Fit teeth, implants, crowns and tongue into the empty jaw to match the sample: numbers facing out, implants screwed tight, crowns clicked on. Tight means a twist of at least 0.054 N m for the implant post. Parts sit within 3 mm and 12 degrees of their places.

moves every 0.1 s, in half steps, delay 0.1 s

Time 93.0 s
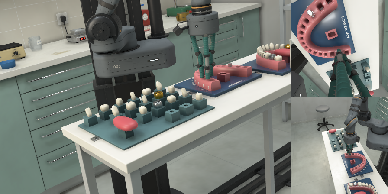C518 R543587554500600500591500458019e497476558

R500500500502396500500
R502500500502402500500
R500500500500438500500
hold
hold
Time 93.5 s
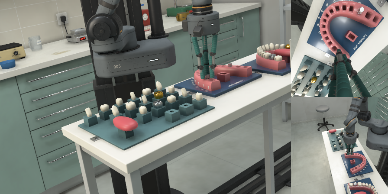C518 R543587554499600500591500542019e498476558

R500500500500500500490
hold
hold
hold
hold
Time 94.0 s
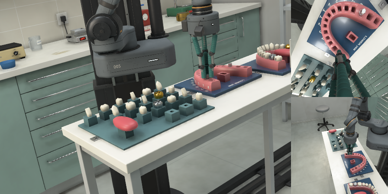C518 R543587554500600500590500543012e498476558

hold
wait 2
R498500498500546500500
R498500498498590500500
R498500498498606500500
R498500498498606500500
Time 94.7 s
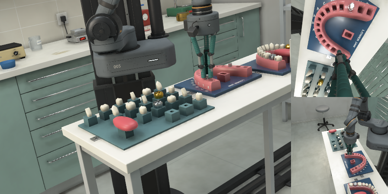C518 R543587554500600500600500502011e497476558

R498500498500608500500
R498500498500608500500
R498500498498608502500
R498500498498608502500
R498500498498608500500
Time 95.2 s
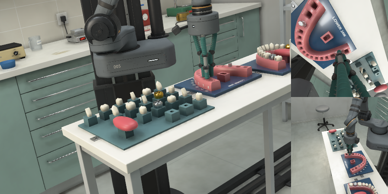C518 R543587554499600500556500417011e497477558

R498500498498608500500e492510503
R498500498500608500500
R498500498498608500500
R498500498498608500500
R498500498498608500500
